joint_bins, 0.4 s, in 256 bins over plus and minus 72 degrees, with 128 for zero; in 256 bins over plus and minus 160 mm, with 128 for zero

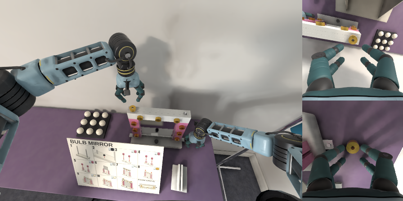R joints 41 44 -88 75 -121 51 -41, 401 -270 755, 0 0 -100, -13 -99 0, 35, tips 18 -26 131, 19 26 131, -19 26 131, -19 -26 131. L joints 85 25 -84 91 -94 94 157, 487 66 1121, 0 0 -100, -4 100 0, 41, tips 18 29 131, 19 -28 131, -19 -29 131, -19 29 131. Torso joints 854. Base. Head -2 52. Camera 130 -4 1547, 61 -2 -79, -4 -100 0

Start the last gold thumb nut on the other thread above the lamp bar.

128 128 128 128 128 128 128 25 128 130 127 128 123 125 128 123 126 128 133 126 128 128 128 128 128 128 128 93 128 128 128 128 128 128 128 128 128 128 128 128 128 128 128 128 128 128
